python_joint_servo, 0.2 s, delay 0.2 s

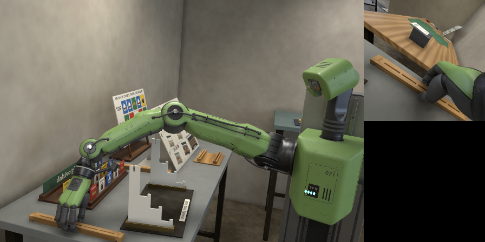R joints -49 119 55 45 107, 520 -589 16, 0 -1 -100, 96 27 0, 19, tips 15 32 125, 22 65 126, 4 66 126, -13 67 121. Torso joints 487. Base. Camera 1084 91 552, -83 -50 -23, -53 85 7
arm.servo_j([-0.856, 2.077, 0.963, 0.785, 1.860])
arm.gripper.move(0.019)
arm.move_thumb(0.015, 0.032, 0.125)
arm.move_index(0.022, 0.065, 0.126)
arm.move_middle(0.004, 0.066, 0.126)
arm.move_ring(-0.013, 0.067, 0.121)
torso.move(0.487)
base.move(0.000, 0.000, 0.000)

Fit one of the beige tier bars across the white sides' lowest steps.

arm.servo_j([-0.848, 2.080, 0.941, 0.824, 1.871])
arm.gripper.move(0.005)
arm.move_thumb(0.015, 0.049, 0.120)
arm.move_index(0.021, 0.051, 0.121)
arm.move_middle(0.004, 0.062, 0.124)
arm.move_ring(-0.013, 0.065, 0.121)
